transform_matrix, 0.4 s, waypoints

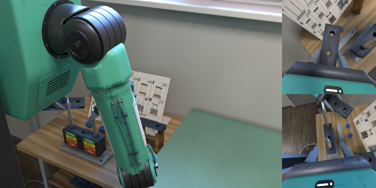R 396 30 237, 1 65 -76, 100 -1 1, 74. L 466 282 189, 58 -20 -79, -76 -50 -43, 56. Base. Camera -443 -647 920, 77 42 -48, 48 -88 -1
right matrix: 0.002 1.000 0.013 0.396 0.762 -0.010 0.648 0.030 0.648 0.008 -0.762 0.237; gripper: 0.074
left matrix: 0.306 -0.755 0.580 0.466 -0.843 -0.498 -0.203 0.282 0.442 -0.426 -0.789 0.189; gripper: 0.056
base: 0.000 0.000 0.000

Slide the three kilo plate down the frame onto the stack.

right matrix: 0.002 1.000 0.013 0.397 0.762 -0.010 0.648 0.030 0.648 0.009 -0.762 0.237
left matrix: -0.052 -0.891 0.450 0.448 -0.886 -0.167 -0.433 0.182 0.461 -0.422 -0.781 0.307; gripper: 0.046
